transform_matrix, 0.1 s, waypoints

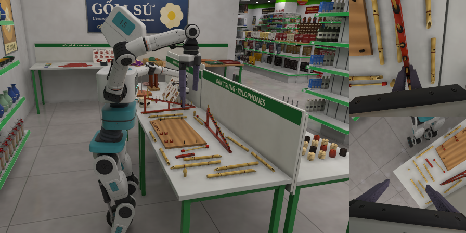R 421 -430 448, 0 0 -100, 50 87 0, 128. L 480 619 73, 1 1 -100, -35 94 1, 13. Base. Camera 292 -1678 739, 5 95 -31, 100 -5 2
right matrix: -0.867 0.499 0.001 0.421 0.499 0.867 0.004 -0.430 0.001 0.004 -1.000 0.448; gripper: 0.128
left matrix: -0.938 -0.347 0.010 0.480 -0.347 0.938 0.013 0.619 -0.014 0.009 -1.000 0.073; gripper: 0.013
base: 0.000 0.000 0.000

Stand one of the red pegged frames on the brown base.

right matrix: -0.872 0.490 -0.001 0.421 0.490 0.872 0.003 -0.429 0.002 0.003 -1.000 0.448
left matrix: -0.857 -0.515 0.002 0.462 -0.515 0.857 0.001 0.581 -0.003 0.000 -1.000 0.082; gripper: 0.000
base: 0.000 0.000 -0.001
